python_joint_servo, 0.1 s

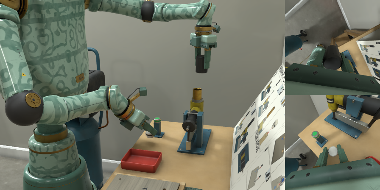R joints 32 28 -74 102 28 -50 -139, 395 7 858, 45 54 -71, 77 -64 1, 30. L joints 71 43 -67 79 111 -116 116, 532 306 1028, -1 0 -100, 71 -70 -1, 46. Torso joints 428. Base. Camera 701 -1023 1337, -29 91 -31, 96 29 -3
right.servo_j([0.553, 0.494, -1.299, 1.789, 0.485, -0.870, -2.420])
right.gripper.move(0.030)
left.servo_j([1.241, 0.748, -1.169, 1.371, 1.945, -2.020, 2.022])
left.gripper.move(0.046)
torso.move(0.428)
base.move(0.000, 0.000, 0.000)

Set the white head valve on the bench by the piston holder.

right.servo_j([0.523, 0.479, -1.304, 1.718, 0.432, -0.794, -2.444])
right.gripper.move(0.001)
left.servo_j([1.242, 0.748, -1.169, 1.371, 1.946, -2.021, 2.022])
left.gripper.move(0.036)
